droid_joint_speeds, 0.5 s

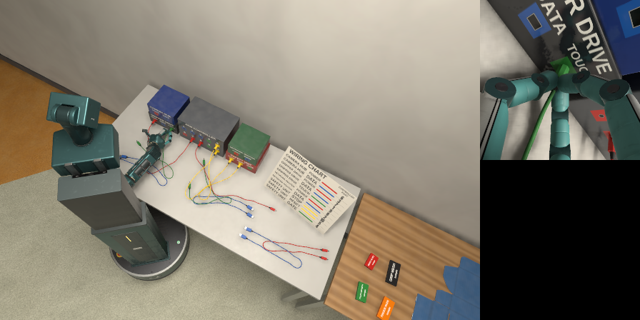R joints 47 -12 105 46 -61 20, 430 -252 844, 72 -60 -35, -42 -77 47, 2, tips 0 -11 152, 5 3 149, -9 5 152. Torso joints 680. Base. Camera -630 -332 2449, 44 -17 -88, -21 -97 8

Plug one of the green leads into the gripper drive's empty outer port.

[0.01, -0.05, 0.05, 0.01, 0.00, -0.01, 1.00, 0.000, -0.007, 0.003, 0.007, 0.004, 0.004, -0.007, 0.004, 0.003, 0.000, 0.000, 0.000, 0.000]
